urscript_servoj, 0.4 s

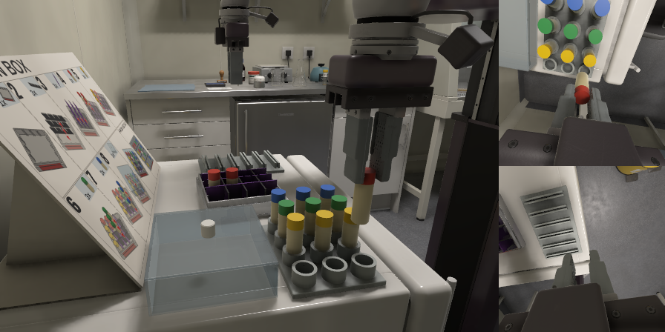R joints 3 35 35 87 0 22 -3, 450 -210 202, 0 0 -100, 1 -100 0, 22. L joints 17 42 34 98 -2 5 -105, 377 286 145, 1 0 -100, -100 -1 -1, 21. Torso joints 881. Base. Camera 577 602 276, -18 -92 -34, -98 20 0
servoj([0.0539, 0.6184, 0.6178, 1.5169, -0.0062, 0.3842, -0.0535]) # right
rq_move(194) # right
servoj([0.2956, 0.7379, 0.5996, 1.7109, -0.0276, 0.0853, -1.8299]) # left
rq_move(199) # left
set_torso([0.881])
set_base([0.000, 0.000, 0.0000])

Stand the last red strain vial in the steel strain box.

servoj([0.0542, 0.6176, 0.6181, 1.5175, -0.0055, 0.3830, -0.0545]) # right
servoj([0.0462, 0.8248, 0.5023, 1.5525, -0.0187, 0.2650, -1.5666]) # left
rq_move(210) # left
set_base([0.000, 0.000, 0.0002])
